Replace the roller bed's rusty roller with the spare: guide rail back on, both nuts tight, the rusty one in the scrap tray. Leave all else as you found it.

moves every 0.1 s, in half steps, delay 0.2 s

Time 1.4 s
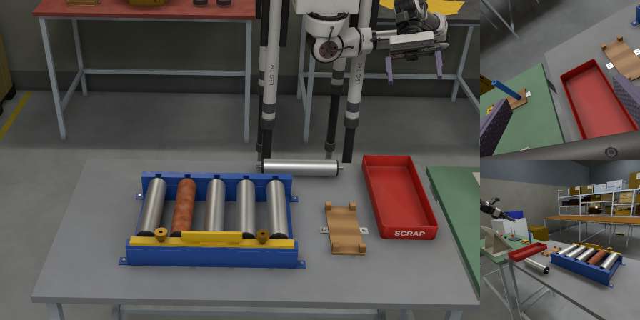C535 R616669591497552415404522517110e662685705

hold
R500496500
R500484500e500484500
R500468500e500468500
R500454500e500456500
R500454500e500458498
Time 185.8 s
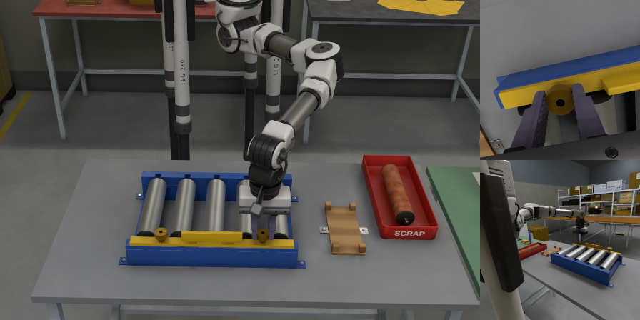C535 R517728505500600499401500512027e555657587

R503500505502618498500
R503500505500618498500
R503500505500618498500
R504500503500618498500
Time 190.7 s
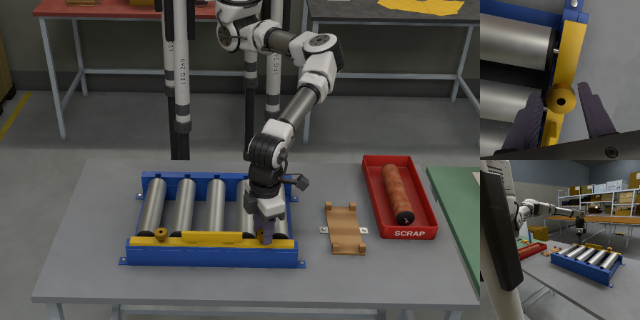C535 R517728506500600500542500409039e554651587

hold
R500500502502508500500
R500500502502548500500
R500500502500590500500
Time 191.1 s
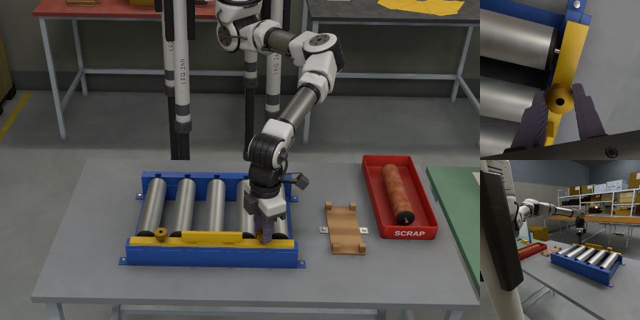C535 R517728506500600499544500410027e554651586

R500500502500610500500
R500500502500616498500
R499500504500616498500
R499500504500616500500
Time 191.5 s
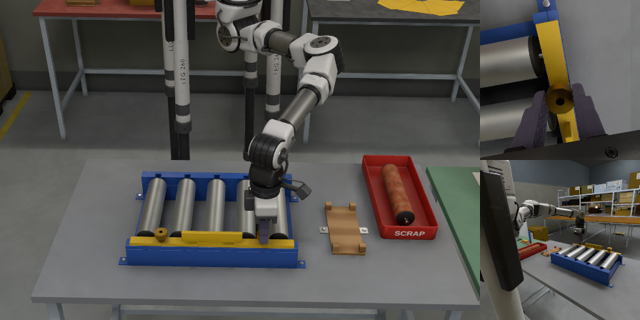C535 R517728505500600500482500402027e555653587

R499500504500616500500
R499500504500616498500
R499500504500616498500
R499500504500616498500
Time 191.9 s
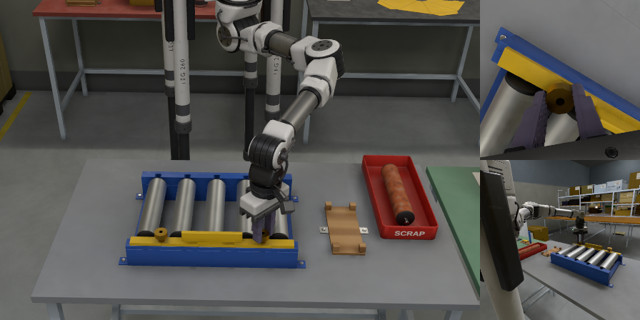C535 R517728505500600500421499439027e555655587

R499500504500616498500
R501500504500618498500
R501500504500618498500
R501500504500616498500
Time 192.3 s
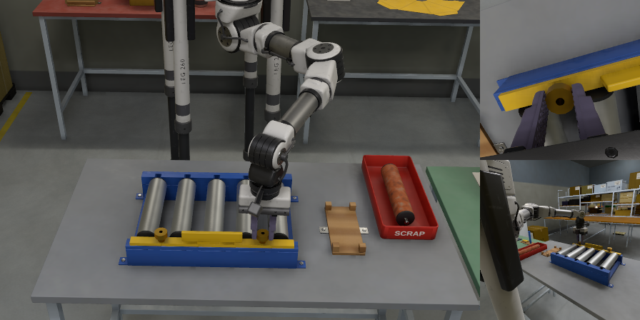C535 R517728505499600499404500528027e556658587

R501500504500616498500
R501500504500616498500
R501500504500616498500
R502500502498616498500
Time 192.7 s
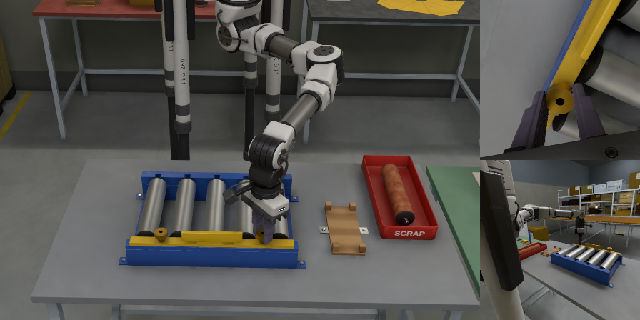C535 R517728505499600500447500585027e556659587

R502500502498616498500
R502500502498616498500
R502500502500616500500
R502500502500616500500
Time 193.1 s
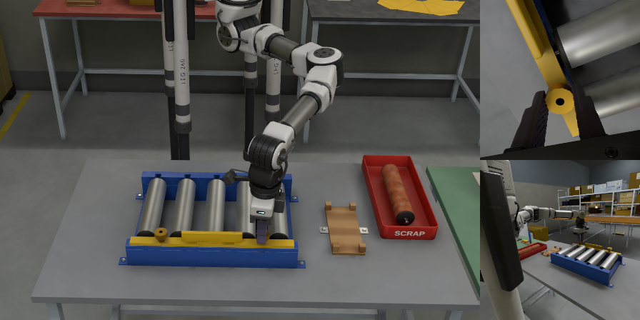C535 R517728506500600500528500596027e556660587

R502500502500616500500
R502500502500616500500
R502500502500616500500
R502500502500610500512
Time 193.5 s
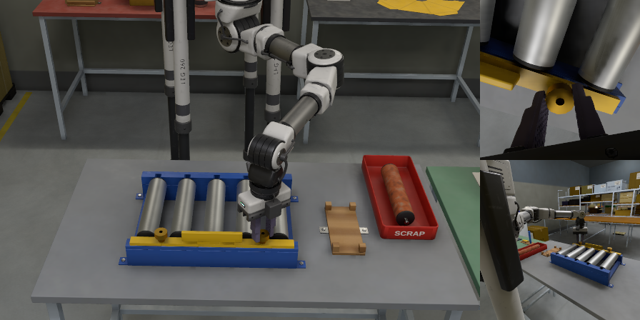C535 R517728506500600500590500544027e556661587

R500500502500570500500
R500500502500528500500
hold
hold
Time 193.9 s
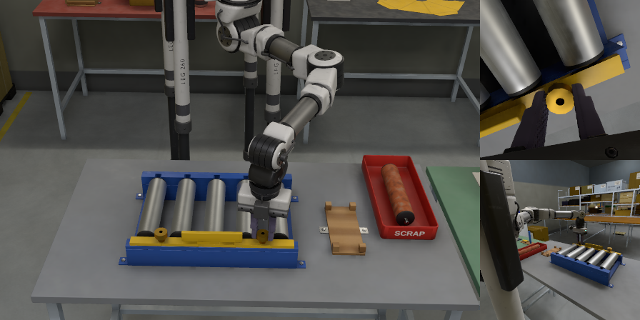C535 R517728506500600500597500475027e556662587

hold
R500500498498452500500
R502500498498404500500
R502500500500384500500
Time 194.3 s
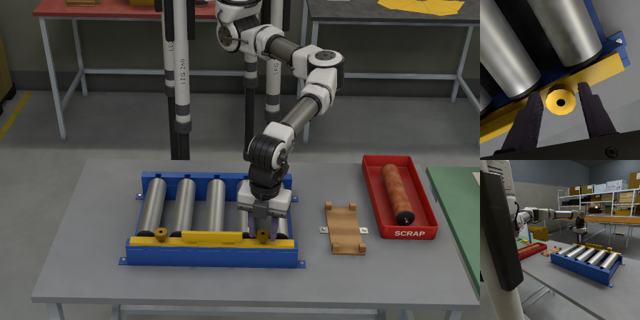C535 R517728506500600500597500475039e556662587

R500498500500382500500
R500498500500382500500
R500500500500384500500
R500500500500384500500
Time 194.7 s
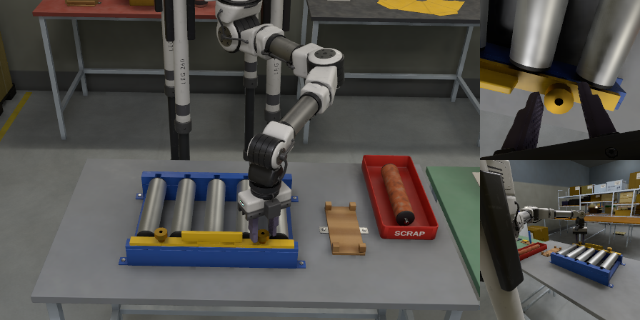C535 R518728506501600500583500556039e556661587

R500500500500382500500
R500500500500382500500
R500500500500382502500
R500500500500382502500
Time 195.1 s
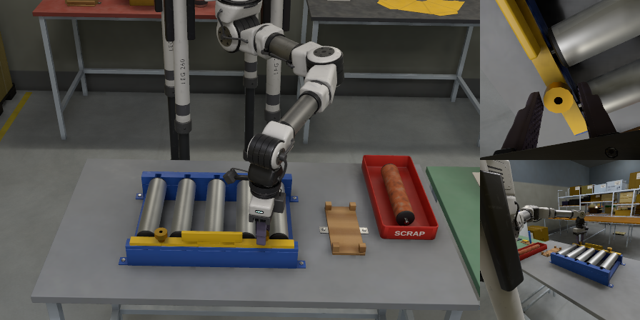C535 R518728506501600500512499599039e556659587

R500500500500382500500e500502500
R500500500500384500500
R500500500500384500500
R500500500500382500500
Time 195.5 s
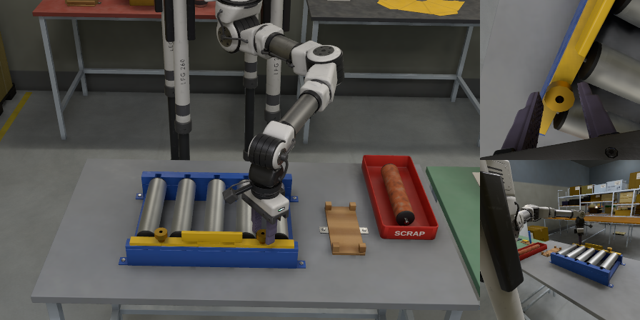C535 R518728506500600501433500574039e556659587

R498500502500382500500
R500500500500382500500
R500500500500382500500
R500500500500382500500
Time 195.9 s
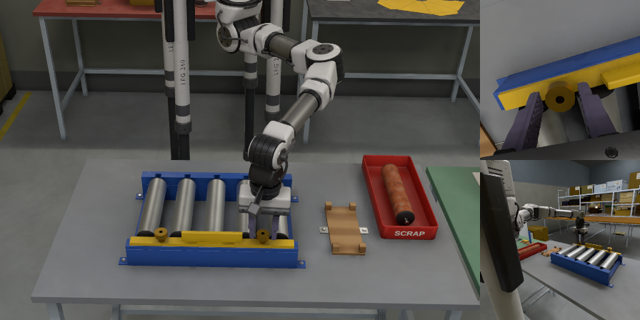C535 R517728506500600500400500498039e555658587

R500500500500384500500
R500500500500384500500
R500500500500390500461
R500500500500430500500
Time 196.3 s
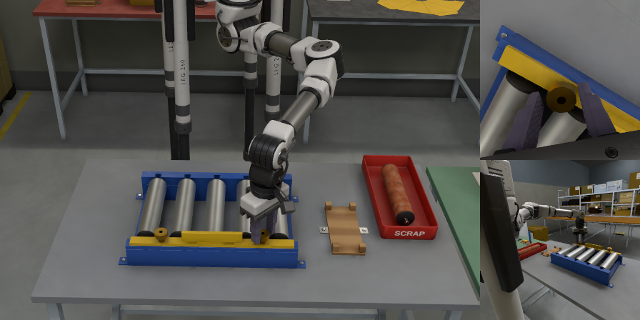C535 R518728506500600500445500417039e555655587

R500500500500474500500
hold
R502500500500500500500
hold
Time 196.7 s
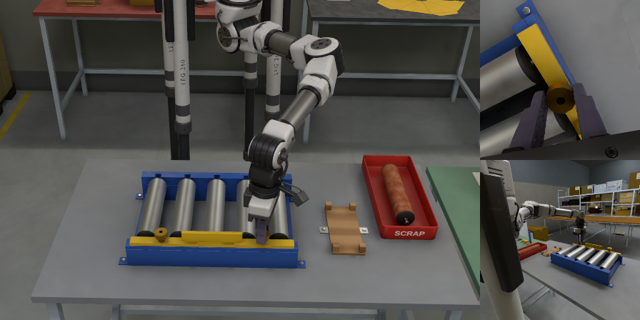C535 R517728506500600500473499404028e555654587

R502500502500508500500
R502500502500544500500
R502500502500584500500
R502500502500606500500
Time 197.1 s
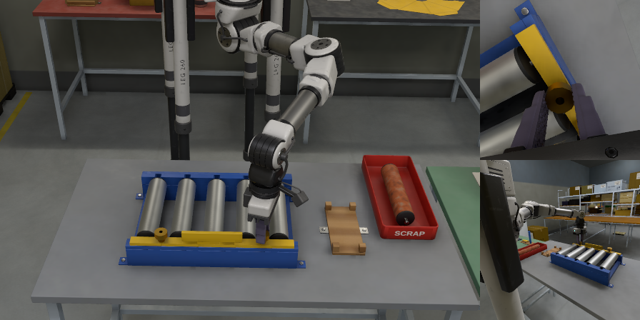C535 R517728506499600500462499408027e555654587

R502500502500610500500
R502500502500610500500
R502500502500610500500
R502500502500610498500
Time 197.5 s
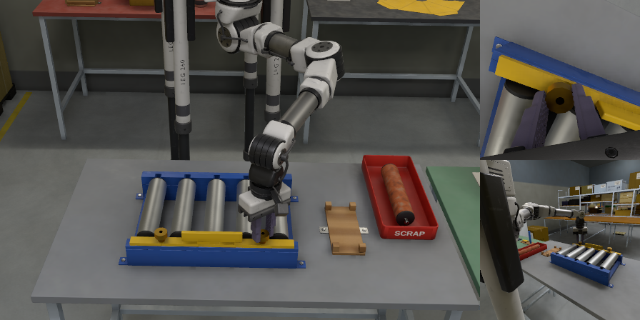C535 R517728506499600500408499460027e555656587

R502500502500612498500
R502500502500612500500
R502500502500610500500
R502500502500610498500
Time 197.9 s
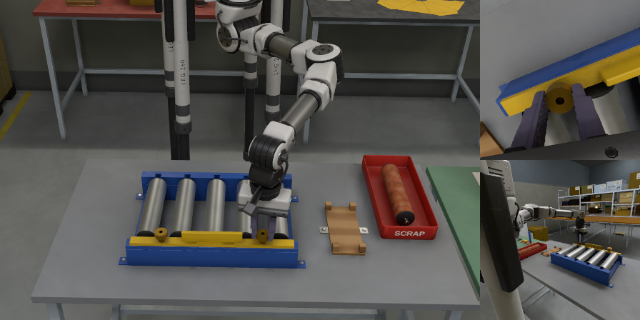C535 R517728506499600501407499538027e555658587

R502500502498612500500
R502500502498612500500
R502500502500610498500
R502500502500610498500
